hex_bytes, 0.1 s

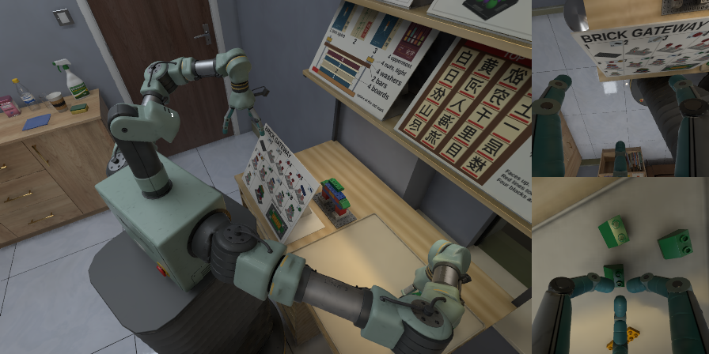R 404 909 363, 0 100 0, -47 0 -88, 20, tips 0 -18 132, 15 9 132, -16 9 132. L -124 608 911, 0 100 0, 76 0 -65, 142, tips 0 82 147, 71 -41 147, -71 -41 147. Base. Camera 944, -5 70 71, 100 8 0

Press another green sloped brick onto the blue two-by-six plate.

7FD7FA8337FD7F97DCDC6800800800800800800800800800800800800800800800000800800800800800800800800800800800800
